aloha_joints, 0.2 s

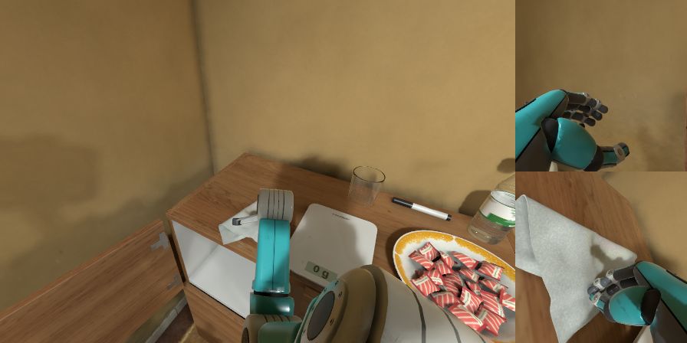R joints 25 4 57 111 -12 -87 -5, 262 -411 817, 0 0 -100, 52 -85 0, 0, tips 10 35 79, 15 37 82, 3 34 81, -9 32 81, -19 34 72. L joints -19 19 5 106 65 3 5, 339 210 792, 76 -44 -47, -64 -63 -44, 35, tips 10 -9 82, 14 -53 83, 2 -54 83, -8 -54 80, -18 -55 72. Torso joints 313. Head -60 33. Camera 90 -78 1224, 42 -73 -55, -87 -50 0
[-0.326, 0.334, 0.079, 1.841, 1.139, 0.057, 0.086, 0.55, 0.010, -0.009, 0.082, 0.014, -0.053, 0.083, 0.002, -0.054, 0.083, -0.008, -0.054, 0.080, -0.018, -0.055, 0.072, 0.431, 0.071, 0.991, 1.940, -0.208, -1.518, -0.094, 0.00, 0.010, 0.035, 0.079, 0.015, 0.037, 0.082, 0.003, 0.034, 0.081, -0.009, 0.032, 0.081, -0.019, 0.034, 0.072, 0.313, -1.046, 0.576]

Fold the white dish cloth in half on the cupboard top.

[-0.326, 0.334, 0.079, 1.841, 1.139, 0.057, 0.087, 0.55, 0.010, -0.009, 0.082, 0.014, -0.053, 0.083, 0.002, -0.053, 0.083, -0.008, -0.053, 0.080, -0.018, -0.055, 0.072, 0.459, 0.071, 0.966, 1.962, -0.252, -1.557, -0.073, 0.00, 0.012, 0.044, 0.074, 0.014, 0.031, 0.079, 0.003, 0.032, 0.080, -0.009, 0.032, 0.081, -0.019, 0.034, 0.072, 0.313, -1.046, 0.577]
